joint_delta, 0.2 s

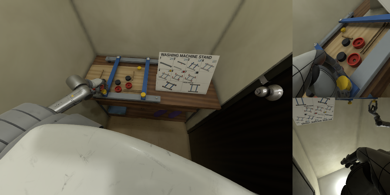R joints -58 13 -19 94 -10 101 -120, 79 -290 192, 44 -35 82, 51 85 9, 104, tips 9 -10 133, 25 112 135, 7 113 135, -11 113 131. L joints -24 53 -2 124 32 -53 25, 409 493 83, 0 1 -100, -100 1 0, 28, tips 15 -28 134, 26 -72 135, 6 -73 135, -11 -45 62. Torso joints 855. Base. Camera 113 28 719, 49 20 -85, 38 -93 0

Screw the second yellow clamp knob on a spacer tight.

Rt500500500i500500500m500500500r500500500 L501494502502492493509487t500500501i499500500m499500500r500500502 B500500500
